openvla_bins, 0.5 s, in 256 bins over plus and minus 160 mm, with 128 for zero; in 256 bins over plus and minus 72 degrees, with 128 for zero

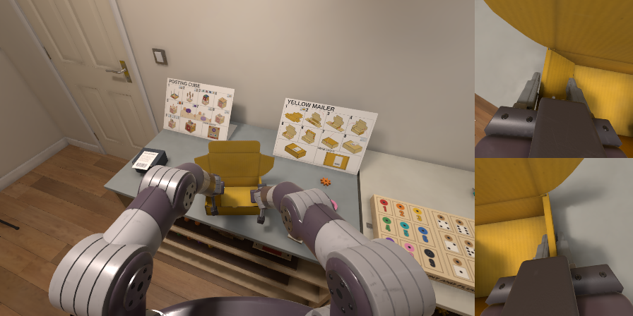R 103 159 912, 4 12 99, 100 -7 -3, 15. L -108 134 892, -10 21 97, 99 5 9, 51. Base. Camera 775, 0 -72 -69

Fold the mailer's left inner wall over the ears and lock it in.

128 128 128 128 128 128 32 121 139 135 138 129 129 78 128 128 128
